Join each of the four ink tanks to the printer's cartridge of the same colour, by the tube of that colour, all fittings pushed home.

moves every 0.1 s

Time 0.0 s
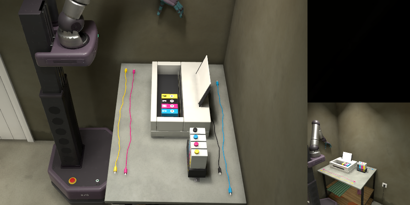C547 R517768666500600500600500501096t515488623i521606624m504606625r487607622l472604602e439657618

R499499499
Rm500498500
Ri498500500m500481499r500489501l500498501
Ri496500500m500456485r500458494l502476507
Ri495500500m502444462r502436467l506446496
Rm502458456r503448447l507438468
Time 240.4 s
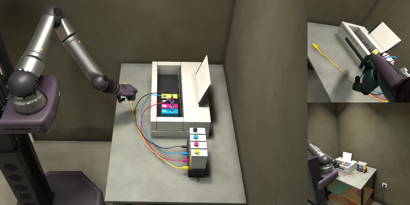C547 R463831567508599506590490543014t517527606i517568608m506543574r490540566l478539560e386722588

R491528559509513507500e489503503
R491528559510513507500e493507503
R491528559510513507500e496510503
R491528558510512507500e496513504
R492525553509511506500e497515504
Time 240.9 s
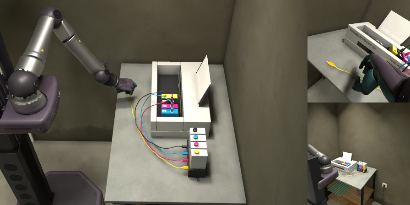C547 R459845597499598522598496521014t517527606i517568608m506543574r490540566l478539560e383725589

R493522545508510505500e497516504
R494515532506508504500e497512503
R496509520504505503500
R498504509
R499501504
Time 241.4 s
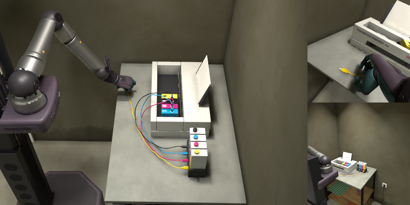C547 R457851610496596529599500512014t517527606i517568608m506543574r490540566l478539560e382730590

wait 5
R500499498
hold
hold
hold
R499501502
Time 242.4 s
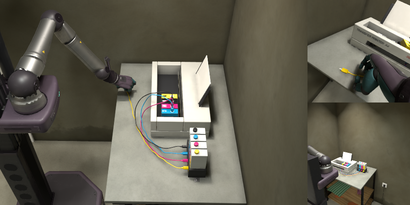C547 R457851610496596529599500512014t517527606i517568608m506543574r490540566l478539560e383730590

R498504507
R497509515
R496513521500499500500
R496516523
R497517519
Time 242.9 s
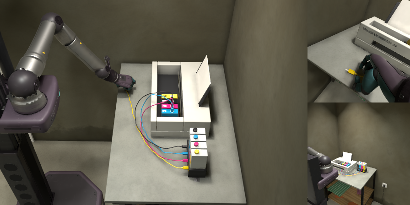C547 R456856617496596529599500513014t517527606i517568608m506543574r490540566l478539560e381735591

R498516512
R499513505
R499508501
R499504500
hold
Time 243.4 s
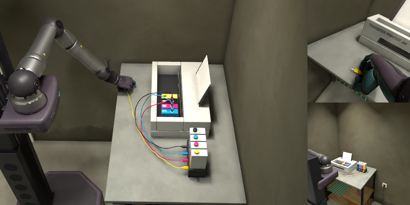C547 R456861620496596529599500513014t517527606i517568608m506543574r490540566l478539560e381740592

hold
Rt501504500i501495500
hold
Ri500495500
Rt500503501i500495500
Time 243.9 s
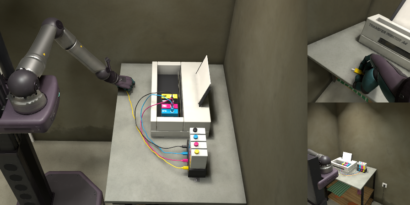C547 R456861620496596529599500513008t518530606i518563608m506543574r490540566l478539560e381741592

Ri500495500
hold
Rt500503500i501495500
Rt500503500i501495500
Rt500499500i500499500
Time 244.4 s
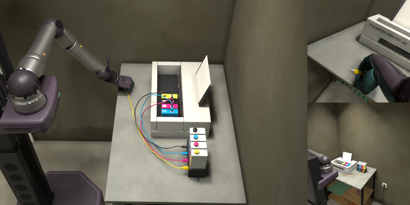C547 R456861620496596529599500513003t518532606i519558608m506543574r490540566l478539560e381740592

Rt500501499i500498499r500500499l501500499
Rt500504498i500496497m500500497r500500497l501500497
Rt501506498i501495497
Rm500500497r500500497
Rt500506498i501494498m500500497r500500497l501500498
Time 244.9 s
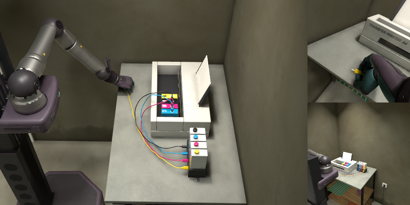C547 R456861620496596529599500513002t518534606i519557607m506543571r490540563l479539557e381741592

Rm500500497l501500498
Rm500500497r500500497l500500498
Ri501494497m500500497r500500497l500500498
hold
Rt501507497i502492496m500500497r500501498l500501498
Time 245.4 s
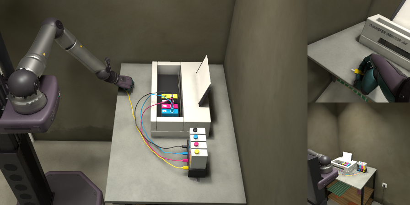C547 R456861620496596529599500513001t518534606i518557608m506544566r491540559l479539554e381741592

R500500498t501514492i503485491m500501498
R500498498t502521487i504480486
R499495499m500501499r499501499l500501499
R499489498t502518490i503483489m500501498
R499481496t502514493i502486492r500501498l500501498
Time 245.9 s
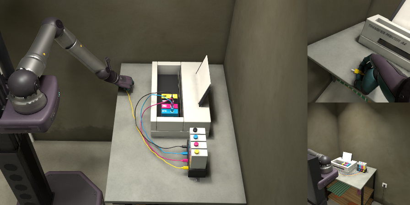C547 R456860620496596529599500513001t518535606i519556607m506545564r490541557l478541552e381739592

R501472492498499499500t502510496i502490495m500501498r500501498
R503462486494498499500t501510495m500500499l500501499
R505455480489498498500r499502499
R507450473484497497500
R509448468479496496500t503513494i499487492m500500501r500501500
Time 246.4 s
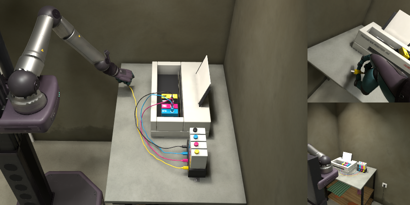C547 R457846614498598520599499515001t517534606i522556608m506545562r490543555l478542551e381722588

R511446465476495496500t503515492i499485490
R513446464475495495500t504517491i501483489
R516447465474494494500t503519489i503482487e497461482
R518448467473494494500t504521488i504480486e498468483
R523448469472494493500t504522487i505480485e499476486
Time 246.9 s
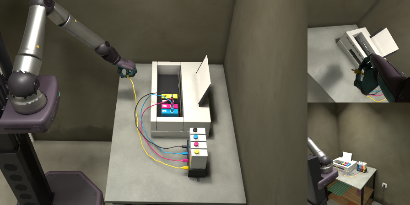C547 R464820596506598479597499524001t518535606i519556608m506545563r490543555l478542551e379702581

R526449472471495492500e498485491
R529450474470494491500t503521487e498493496
R532454476470494491500
R536463478473494491500
R542475481475495491500
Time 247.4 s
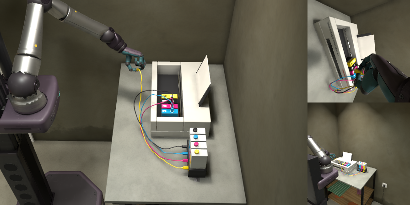C547 R479798583521578441594500533001t519535605i519556608m506545563r490543555l478542551e379699578

R549491486479496492500
R553505490483496493500
R554517492487497495500
R551524494490497496500
R544530495493498497500
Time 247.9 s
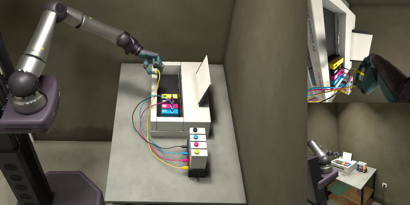C547 R500798578531558425593500538001t519535605i519556608m506545563r490543555l478542551e393715584

R536532495
R528532495499499498500
R521528495
R514521496t502519489i505480486
R508513498t502517491i504482488
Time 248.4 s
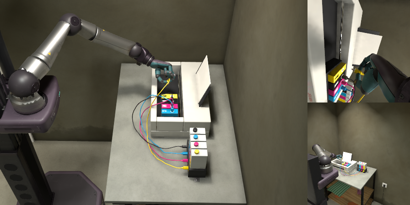C547 R516812576533553422592500539001t519535606i519556608m506545563r490543555l478542551e404731584

R504506498t501513494i503486491m500500499r500501499l500500499
R501502499t500509496i502489493
hold
Rt501510496r499500500l500500501
hold
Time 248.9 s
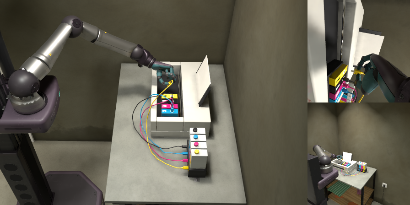C547 R517814576533553422592499539001t517534606i522556608m506545562r490544555l478542550e405733584

hold
hold
hold
R500500497498499498500
R501501495497498495500t503510495m500500501r500500501
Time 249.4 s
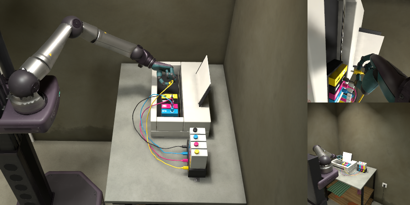C547 R517814576535552422592499540001t517534606i523556608m506545562r489544555l477542551e405733584

R502503490494496489500
R504504487491493483500
R505507484489492480500t504511495i499488492
R506508484488491479500
R506509487490493482500t503514493i500486490
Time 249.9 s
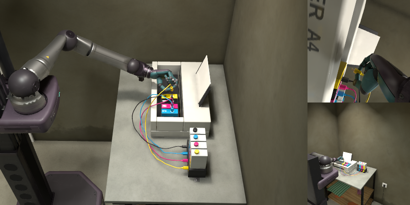C547 R520816570552532420586484549002t520534606i518556608m506545563r489544556l477542551e395755588

R504510490493494487500t501516492i503485490
R501508495496497493500i503486491r500500499
R499506497t500511495i501489493m500500499l501500499
R499503499t500510496i501489494l501500500
R499503498t501510496i500489493
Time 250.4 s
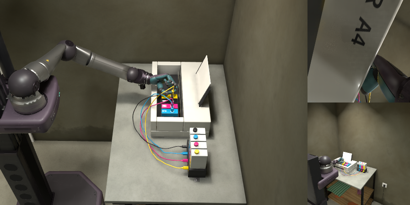C547 R522820568558520421581478554001t518534606i527554608m506545562r490543555l478542550e392768586

R499503499i495489492
R498503499
R499502500
R500501499t503511495i501490494m500500501
hold
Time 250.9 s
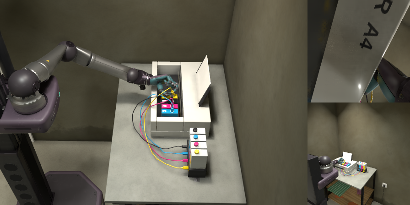C547 R522821568558520421581478554002t521534607i519556608m506545562r490543555l478542551e393769586

R500500497
Re502497500
R498500498
R498500499e503495501
Re503497500
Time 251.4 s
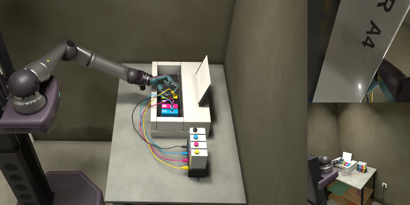C547 R522821568558520421581478554002t521534607i519556608m506545563r490543555l478542551e393768586

R499501499t499510495
Rt499512494i502489493
Rt499510495i502490494
Rt500513494i502487492
R499501499t500515492i501484489
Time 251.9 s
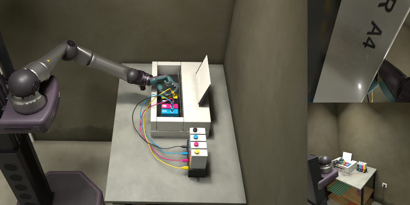C547 R522821568558520421581478554002t520534606i518556608m506545563r490543555l478542551e394768586

Rt501518490i504483488
R499497499t501520488i504481486
R499495499t501522487i505479485
R498494500t501520488i505480486
R497496501t500516491i503484489m500500499
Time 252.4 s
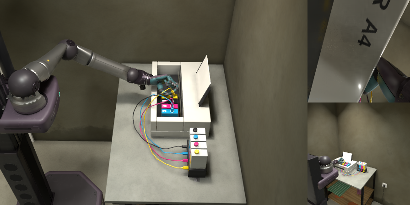C547 R522820568558520421581478554001t520535606i519556608m506545563r490543555l478542551e393767586

R496498501t500511495i503488493m500500498r500501499l500500499
R497500500t500509496i502489494m500500499r500500499
R499501500
Rm500500501r500500501l501500501
R500501498
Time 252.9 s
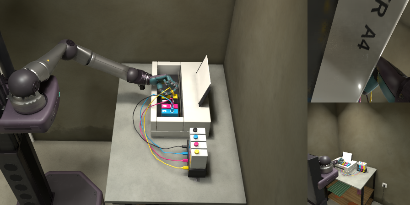C547 R521821569558520421581478554002t520534606i519556608m506545562r490544555l478542550e393767586

R500500497
R499500497
R498500498
hold
R499500500
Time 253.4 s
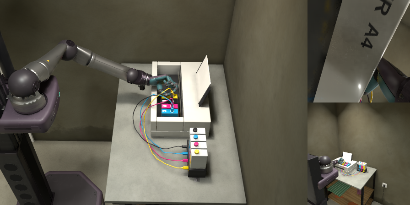C547 R521821568558520421581478554002t520534606i519556608m506545562r490544556l478542551e393767586

hold
hold
hold
R499497499
R499495499t500512494i503487492
R501495498i503488492
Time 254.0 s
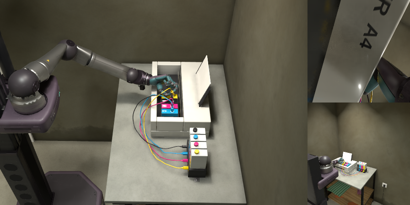C547 R521821568558520421581478554002t520534606i519556608m506545562r490544556l478542551e393767586

R503496497t499510495i502489493
R502499497
R500500498
R499501499
R500501499
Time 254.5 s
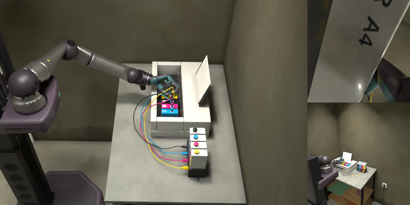C547 R522821568558520421581478554001t517534606i522556608m506545562r490544556l478542551e394767586

hold
R500500498
R498500498
Rt503510496
R498501499
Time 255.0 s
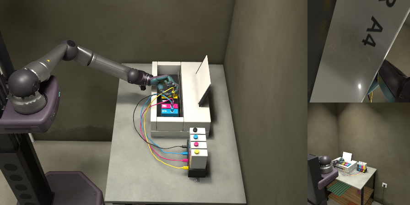C547 R522821568558520421581478554001t517534606i522556608m506545562r490544556l478542551e394768586

hold
Rt503512494i499486491
Rt504515492i500485489
Rt504517491i501483488
Rt505519490i503482487
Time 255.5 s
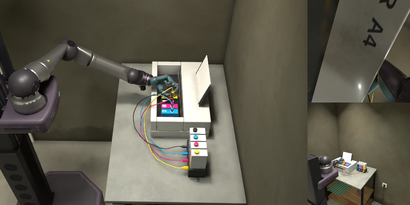C547 R522821568558520421581478554001t518534606i519556608m506545562r490544556l478542551e394768586

Rt504521488i504481486
Rt504522487i505480485
R500498499
R500495499
R499494501t504520488i505481486
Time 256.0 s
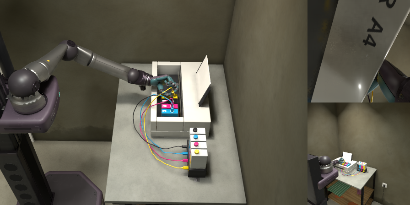C547 R522821568558520421581478554001t519535606i519556607m506545562r490544556l478542551e394767586

R498495502t503516492i504484490r500500499l500500499
R497499503t502511495i503488493m500500499
Rt500509496i502490494
R499501500
R500501499m500500501l500500501
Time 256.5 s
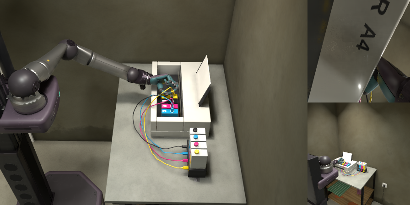C547 R522821569558520421581478554002t520534606i519556608m506545561r490544555l478542550e394767586

R501501498
hold
R499500497
R497500498
hold
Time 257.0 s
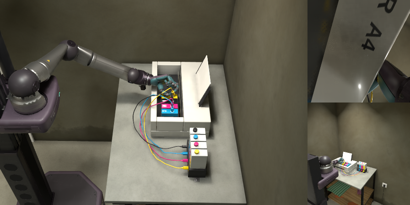C547 R522821568558520421581478554002t519534606i519556608m506545562r490544555l477542551e394768586

R499500500
hold
hold
R499500499t501511495i503488492r500500501
Rt501514494i503486491
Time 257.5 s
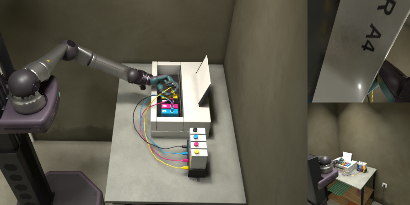C547 R522821569558520421581478554002t519534606i519556608m506545562r490544555l477542551e394768586

Rt502516492i504484489
Rt502519490i504482487
R499497499t503521488i505480485
R499495499t502522487i505479484
R498494497t502520488i505480485
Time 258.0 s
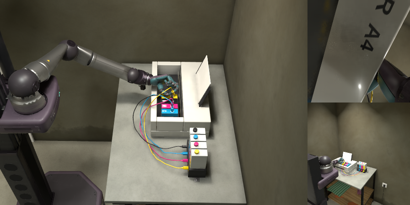C547 R522821569558520421581478554001t519535606i519556608m506545562r490544556l477542551e394767586

R496495495t501516492i504484489m500500499r500500499l501500499
R496498496t501511495i503487492r500500498
R497500498t500509496i502489493r500500499
R499501499
R500501499m500500501
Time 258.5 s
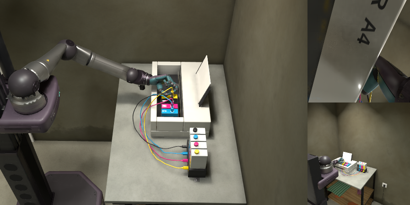C547 R521820568558520421581478555001t518534606i524555608m506545561r490544555l478542550e393767586

R500501498
R500501497t503510496i495489493l500500501
R499500497
R498500498t504510495r500500501
R498500499
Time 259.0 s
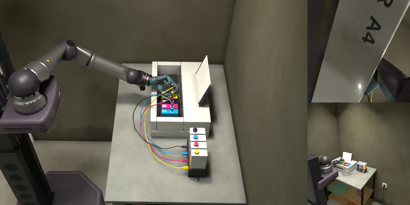C547 R521821567558520421581478554002t517534607i522556608m506545562r490544555l478542551e393768586

R499501500
hold
Rt504513493i500487491
Rt505515492i501485490
Rt505517490i501483488
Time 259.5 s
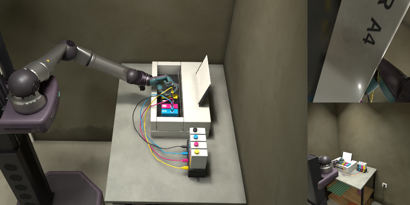C547 R521821567558520421581478554001t518534606i519556608m506545562r490544556l478542551e393768586

Rt505519489i504482487
Rt504522487i505480486
R499498499
R499495499
R498494501
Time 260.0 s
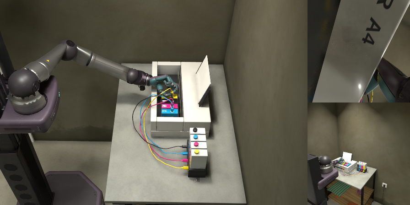C547 R521821568558520421581478554001t521535606i519555607m506545562r490544556l478542551e393768586

R497495503t501519490i504483488r500500499
R496499504t500514493i503486491m500500499l500500499
Rt500510496i502490494
R498501501
R500501500l501500500
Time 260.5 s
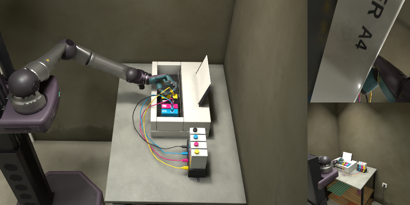C547 R521820569558520421581478554002t521534606i519556608m506545562r490543555l477542550e392767586

R500501498
hold
R499500497
R498500498
R498500499
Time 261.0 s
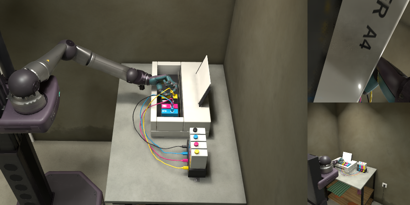C547 R521821569558520421581478554002t521534607i519556608m506545562r490543555l478542550e393767586

R499500500
hold
hold
R499499499t499510495m500500501
R499497499t500513493i503488492r499500501
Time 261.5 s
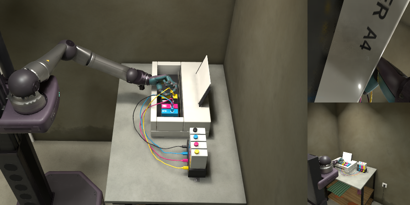C547 R521821569558520421581478554002t520534607i519556608m506545562r490543555l478542550e393767586

R499494499501500503500t500515492i503486491
R500492498502499507500t500511495i503489494
R500492497502499513500t499510495
R500494496503499517500
R501495496503499519500t500511494i500488492
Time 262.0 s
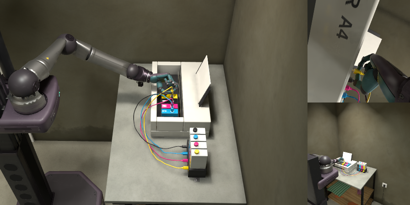C547 R521820568556530422583488555002t518534607i521556608m506545562r489543556l478542550e394758588

R501496497503499519500
R500497499503499515500t502511495
R500497499502499510500t502513494i500487491
Rt502512494i500488492r500500499
Rt502510495i500489493
